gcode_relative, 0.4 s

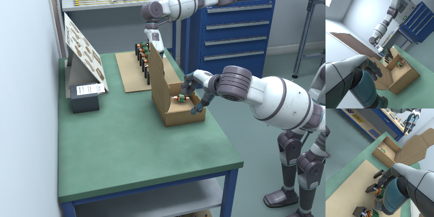R 764 -332 949, 14 -16 -98, 3 99 -16, 31, tips 22 37 151, 33 88 154, 9 89 154. L 757 184 1050, 34 -35 -87, 1 93 -37, 62, tips 21 -17 153, 34 -99 154, 9 -99 154. Base. Camera 1107 1102 1656, -22 -81 -55, -96 26 0

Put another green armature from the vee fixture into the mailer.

T1 G91 G1 X0.2 Y-0.2 Z9.5 A0.0 B0.0 C0.0 S12.2
T1 M100 (thumb) 1.3 11.2 -4.5
T1 M100 (index) -1.1 -7.2 -2.2
T1 M100 (middle) -0.3 -7.1 -2.1
T2 G91 G1 X0.0 Y0.0 Z0.0 A0.0 B0.0 C0.0 S62.3
